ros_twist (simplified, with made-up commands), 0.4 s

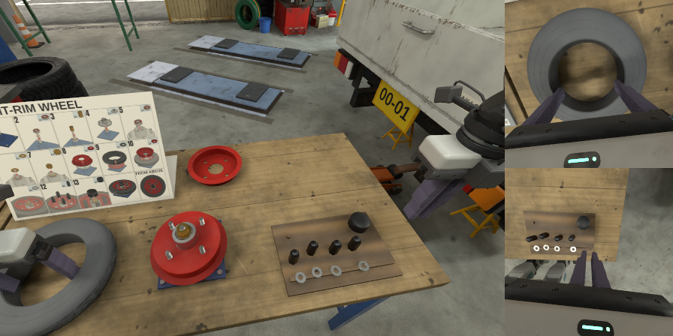R 329 -360 1002, 0 0 -100, -12 -99 0, 12. L 374 393 859, 0 0 -100, 0 -100 0, 117. Base. Camera 148 -13 1364, 68 -11 -72, -16 -99 0

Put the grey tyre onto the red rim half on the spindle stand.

right_twist: {linear: {x: 0.001, y: -0.001, z: 0.001}, angular: {x: 0.00, y: 0.00, z: 0.00}}
right_gripper: {position: 0.012}
left_twist: {linear: {x: -0.001, y: 0.001, z: 0.025}, angular: {x: 0.00, y: 0.00, z: 0.00}}
left_gripper: {position: 0.128}
cmd_vel: {linear: {x: 0.000, y: 0.000}, angular: {z: 0.000}}
